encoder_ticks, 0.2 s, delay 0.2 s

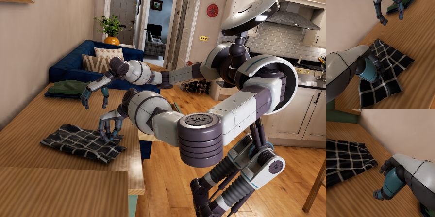R joints 72 49 -43 110 49 -75 29, 753 -227 930, 1 0 -100, 96 27 1, 70, tips 21 13 153, 30 103 155, 6 103 155. L joints 103 44 -94 118 46 -59 56, 661 24 876, -1 0 -100, -87 50 0, 0, tips 19 -52 152, 31 -66 155, 4 -65 155. Torso joints 443. Base. Camera 659 1045 1436, -20 -91 -35, -98 16 15
2865,2609,1561,3300,2600,1199,2379,70,21,13,153,30,103,155,6,103,155,3225,2545,983,3394,2569,1372,2681,0,19,-52,152,31,-66,155,4,-65,155,443,0,0,2048

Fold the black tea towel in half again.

2866,2609,1561,3300,2601,1198,2379,70,22,13,153,30,104,155,6,103,155,3251,2566,963,3387,2644,1448,2545,49,21,-22,153,31,-93,155,5,-92,154,443,0,0,2048
